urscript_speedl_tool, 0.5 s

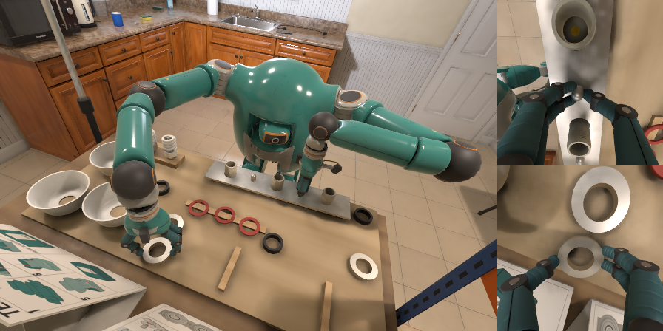R -174 550 302, 1 100 0, 98 -1 19, 60, tips 0 -39 145, 12 38 147, -12 38 146. L 217 532 512, 2 100 1, -37 1 -93, 7, tips 0 12 145, 12 -13 147, -12 -12 147. Base. Camera 1462, 6 65 75, 100 -9 0

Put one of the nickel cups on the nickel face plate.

speedl(in_tool([0.001, -0.001, -0.044, 0.00, 0.00, 0.00]), a=5) # right
rq_move(166) # right
set_thumb([0.000, -0.001, 0.001]) # right
set_index([0.000, -0.002, 0.001]) # right
set_middle([0.000, -0.003, 0.001]) # right
speedl(in_tool([0.000, 0.000, 0.000, 0.00, 0.00, 0.00]), a=5) # left
rq_move(255) # left
set_thumb([0.000, 0.008, 0.002]) # left
set_index([0.000, -0.004, 0.001]) # left
set_middle([0.000, -0.007, 0.002]) # left
set_base([0.000, 0.000, 0.000])
